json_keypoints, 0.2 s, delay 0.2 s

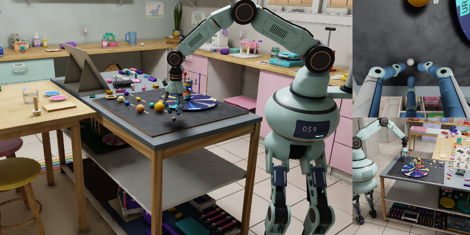R -88 -600 822, -1 0 -100, -13 99 0, 30, tips 0 -24 147, 20 12 146, -20 11 146. Base. Camera 1434 -592 1331, -94 0 -34, -1 100 2
{"arm": {"points": [-86.8, -600.7, 941.5, -84.2, -625.2, 821.4, -91.0, -575.3, 821.6], "thumb": [0.0, -23.5, 147.0], "index": [20.2, 11.9, 146.5], "middle": [-19.7, 11.4, 146.5]}, "base": [0.0, 0.0, 0.000]}

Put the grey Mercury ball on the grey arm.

{"arm": {"points": [-88.6, -603.7, 932.4, -86.0, -628.3, 812.3, -92.8, -578.4, 812.5], "thumb": [0.0, -24.0, 147.1], "index": [20.8, 12.5, 146.6], "middle": [-20.3, 12.1, 146.7]}}
